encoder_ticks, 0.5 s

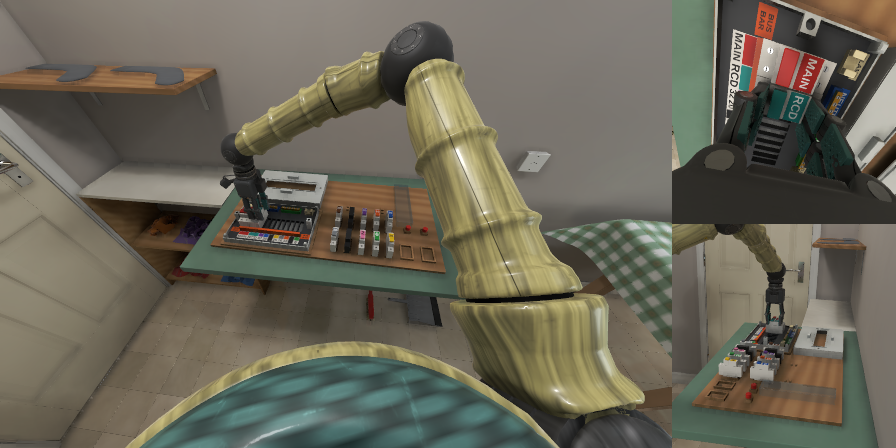R joints 117 5 53 88 -58 -61 -5, 759 130 92, 1 0 -100, 94 -35 1, 44. Torso joints 598. Base. Head -12 46. Camera 128 -17 628, 68 -14 -72, -21 -98 0
3376,2110,2647,3044,1389,1356,1990,44,598,0,0,2048,1912,2571

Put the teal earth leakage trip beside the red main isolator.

3371,2105,2640,3042,1387,1363,1991,35,597,0,0,2048,1912,2571
